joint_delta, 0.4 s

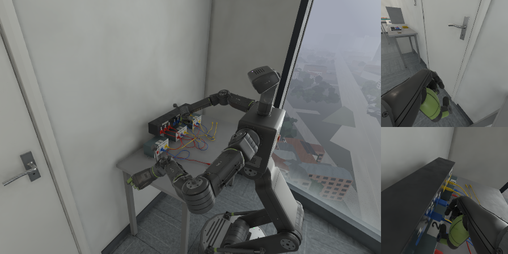R joints 93 21 -122 61 -115 76 -31, 668 -280 881, 41 0 -91, 0 -100 0, 13, tips 17 27 106, 17 67 108, 7 44 74, -10 40 65, -22 40 58. L joints 45 85 -67 122 20 -63 144, 477 428 911, 60 -22 -77, -34 -94 0, 12, tips 17 -28 106, 18 -66 108, 7 -44 74, -10 -41 66, -21 -39 60. Torso joints 408. Base. Camera -107 946 1609, 44 -77 -46, -86 -51 5

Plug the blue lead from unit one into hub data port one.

R544538475615502524557496t500502501i500498501m500500501r500501501l501499501 L501501501501502500499500t500500500m500500500r500500500l500500500 T499 B500500500
